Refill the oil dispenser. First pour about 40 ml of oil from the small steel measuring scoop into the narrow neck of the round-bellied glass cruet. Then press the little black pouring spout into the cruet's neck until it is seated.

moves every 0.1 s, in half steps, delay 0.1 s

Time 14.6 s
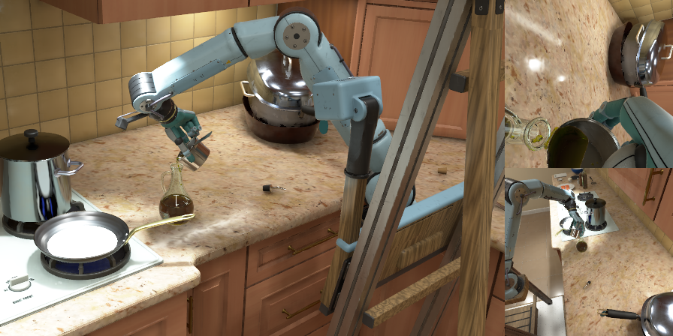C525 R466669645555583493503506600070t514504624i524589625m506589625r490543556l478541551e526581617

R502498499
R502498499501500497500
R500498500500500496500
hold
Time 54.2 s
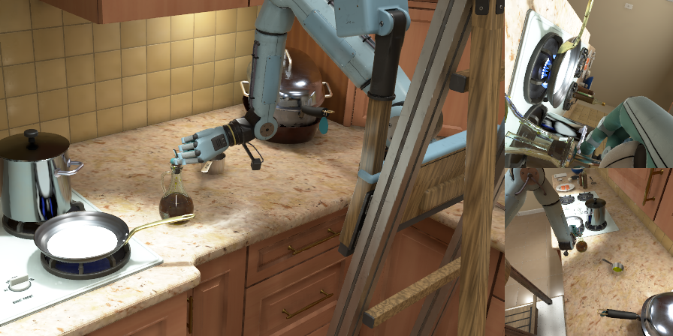C525 R457674645412539526470495405007t515531625i516563626m507543571r490541563l478540557e523559647

Rm499500501r500500501l501500501
Rm499500501r500500501
Rl500499501
Rt500499500i500502500l500499501
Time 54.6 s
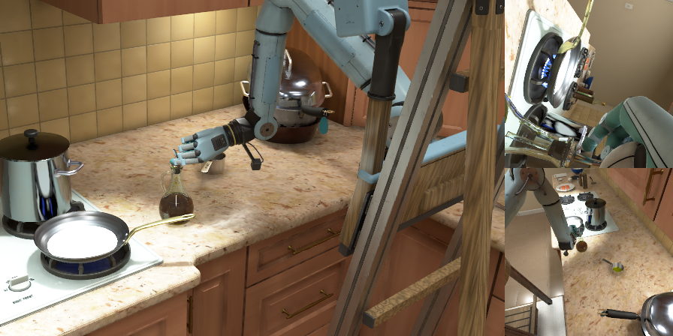C525 R457674645412539526470495405012t515527625i515566625m506543573r490541565l479540559e523559647

R507496497t500497500i500503500
R513492494t500499500i500502500
R524486491t500496500i499504500
R536480488t500499500i499501500
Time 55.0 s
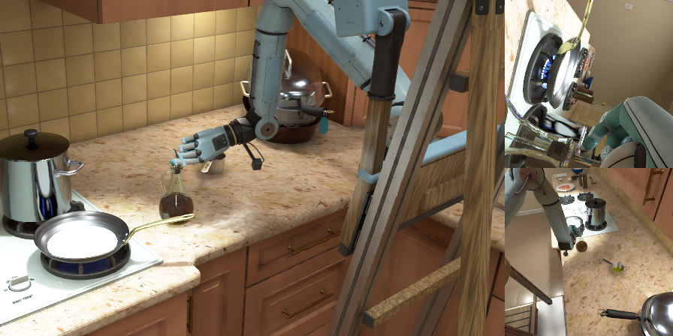C525 R458674645412539526470495405015t515525625i516568625m506543574r490541566l479539560e523559647

R549472486t500496500i499504500
R554464484t500499500i500501500
R558460482t500496500i500504500
R556458483t500493500i500506500
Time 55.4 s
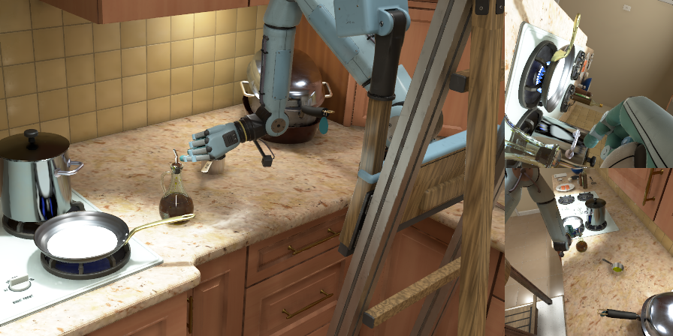C525 R466670643412539526470495405020t515522625i515572625m506543574r490541566l479539560e527554646

R547464487t500491500i500508500
R533474489i500506500
R519486493
hold
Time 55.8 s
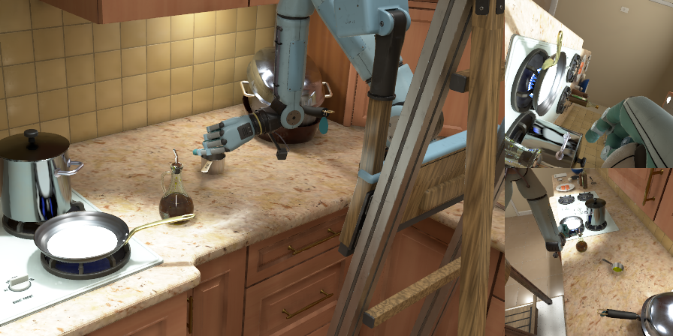C525 R474664640412539526470495405032t515514625i515579625m506543574r490541566l479539560e533548643

hold
hold
hold
hold
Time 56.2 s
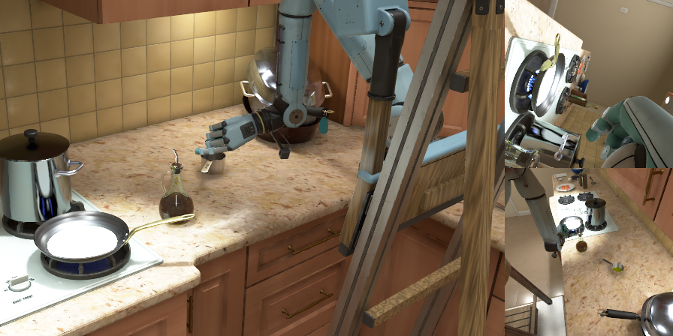C525 R475663640412539526470495405033t515513625i515580625m506543574r490541566l479539560e534547643

hold
hold
hold
hold
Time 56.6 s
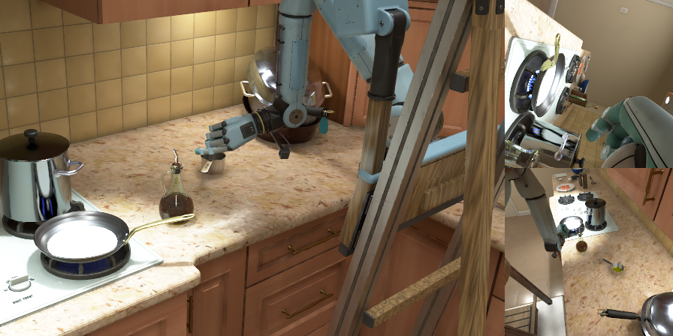C525 R475663640412539526470495405033t515513625i515580625m506543574r490541566l479539560e534547643

hold
hold
hold
hold
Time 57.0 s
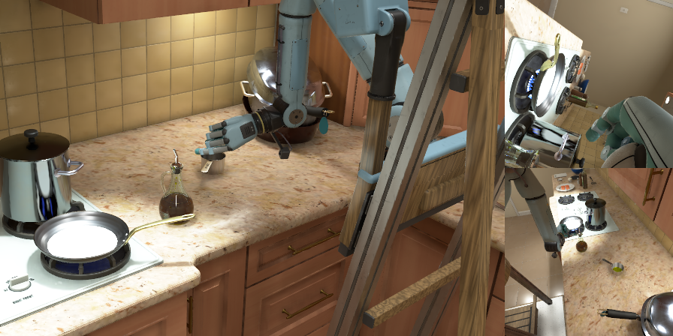C525 R475663640412539526470495405033t515513625i515580625m506543574r490541566l479539560e534547643

hold
hold
hold
hold
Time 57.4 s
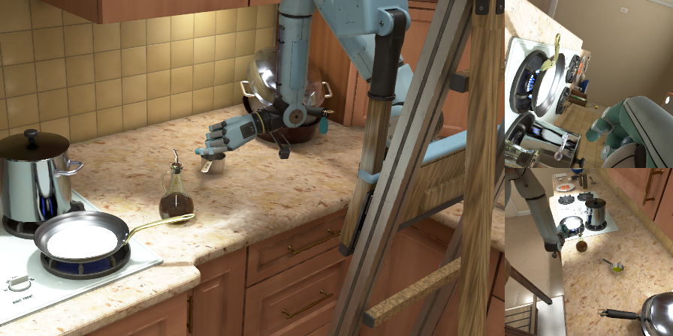C525 R475663640412539526470495405033t515513625i515580625m506543574r490541566l479539560e534547643

done
